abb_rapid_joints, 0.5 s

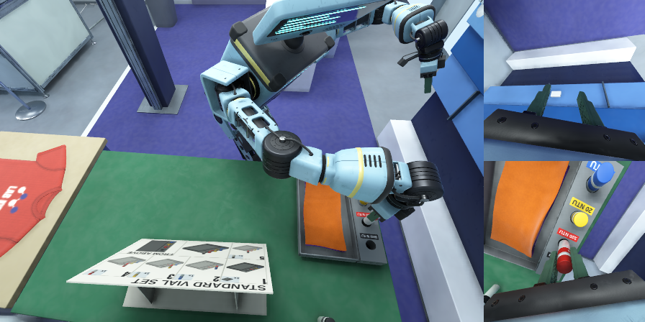R joints 133 26 -97 57 99 -93 46, 661 -238 106, -1 0 -100, 26 97 0, 24. L joints 143 68 -100 110 -103 81 -122, 563 393 148, 46 12 -88, -26 97 0, 52. Torso joints 330. Base. Camera 553 -662 760, -41 38 -83, 72 69 -4
T_ROB_R: MoveAbsJ [132.6,25.9,-97.2,57.4,99.4,-93.2,46.2], vmax, fine, tool0;
T_ROB_R: g_MoveTo 23.7;
T_ROB_L: MoveAbsJ [143.1,68.0,-99.6,110.1,-103.3,80.6,-122.3], vmax, fine, tool0;
T_ROB_L: g_MoveTo 51.6;
Set_torso [329.5];
Set_base [0.0,0.0,0.0];

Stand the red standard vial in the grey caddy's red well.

T_ROB_R: MoveAbsJ [131.7,26.1,-98.4,57.6,99.6,-91.4,46.0], vmax, fine, tool0;
T_ROB_R: g_MoveTo 16.7;
T_ROB_L: MoveAbsJ [142.8,68.1,-99.8,110.2,-103.5,80.3,-122.2], vmax, fine, tool0;
Set_torso [331.8];
Set_base [-0.1,0.0,0.0];
